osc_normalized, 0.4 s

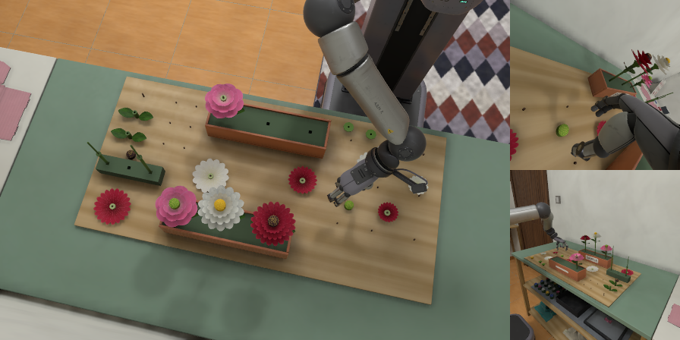R 567 -126 863, 0 0 -100, 61 -79 0, 60, tips 12 3 105, 20 75 105, 5 75 105, -9 34 55. Base. Camera 885 -263 1859, -31 -8 -95, -22 98 -1

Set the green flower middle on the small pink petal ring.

[0.013, 0.033, -0.072, 0.000, 0.000, 0.000, -0.49, 0.000, 0.000, 0.000, 0.000, 0.000, 0.000, 0.000, 0.000, 0.000, 0.000, 0.000, 0.000, 0.000, 0.000, 0.000]
